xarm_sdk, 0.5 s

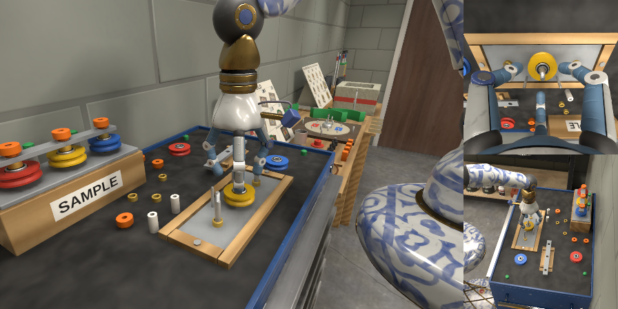R 435 191 66, -2 0 -100, 50 87 -1, 66, tips 0 -41 147, 35 21 146, -35 20 146. Base. Camera 234 569 295, 45 -79 -41, -87 -50 1
arm.set_servo_cartesian([435.3, 190.8, 65.9, -179.5, -1.3, 150.1])
arm.set_gripper_position(394)
arm.move_thumb(0.0, -41.0, 146.7)
arm.move_index(35.2, 20.5, 146.3)
arm.move_middle(-35.5, 20.5, 146.5)
base.move(0.0, 0.0, 0.0)

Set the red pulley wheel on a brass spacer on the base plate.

arm.set_servo_cartesian([518.5, 146.0, 84.3, -179.5, -0.7, 150.2])
arm.set_gripper_position(397)
arm.move_thumb(0.0, -41.3, 146.8)
arm.move_index(35.8, 20.7, 146.3)
arm.move_middle(-36.1, 20.9, 146.5)
base.move(0.0, 0.2, 0.0)
